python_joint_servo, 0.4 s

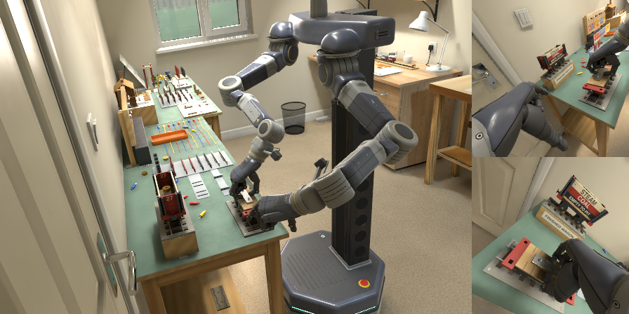R joints -27 72 -98 64 39 -79 102, 427 215 69, 1 3 -100, 100 1 1, 9, tips 18 30 107, 18 63 108, 6 45 62, -10 43 56, -22 42 51. L joints 87 62 -72 60 111 -82 -62, 435 472 142, 4 -39 -92, -84 49 -25, 72, tips 15 12 123, 15 -106 123, 6 -43 75, -10 -40 66, -21 -39 60. Torso joints 615. Base. Camera 694 1213 719, -22 -87 -43, -95 29 -11
right.servo_j([-0.464, 1.262, -1.708, 1.112, 0.677, -1.375, 1.779])
right.gripper.move(0.009)
right.move_thumb(0.018, 0.030, 0.107)
right.move_index(0.018, 0.063, 0.108)
right.move_middle(0.006, 0.045, 0.062)
right.move_ring(-0.010, 0.043, 0.056)
right.move_little(-0.022, 0.042, 0.051)
left.servo_j([1.522, 1.085, -1.254, 1.048, 1.933, -1.435, -1.081])
left.gripper.move(0.072)
left.move_thumb(0.015, 0.012, 0.123)
left.move_index(0.015, -0.106, 0.123)
left.move_middle(0.006, -0.043, 0.075)
left.move_ring(-0.010, -0.040, 0.066)
left.move_little(-0.021, -0.039, 0.060)
torso.move(0.615)
base.move(0.000, 0.000, 0.000)

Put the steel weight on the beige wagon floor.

right.gripper.move(0.018)
right.move_thumb(0.016, 0.023, 0.107)
right.move_index(0.017, 0.070, 0.107)
right.move_middle(0.006, 0.044, 0.065)
right.move_ring(-0.010, 0.042, 0.058)
right.move_little(-0.021, 0.041, 0.052)
left.move_thumb(0.015, 0.013, 0.123)
left.move_index(0.016, -0.106, 0.124)
left.move_middle(0.006, -0.044, 0.075)
left.move_little(-0.021, -0.039, 0.059)
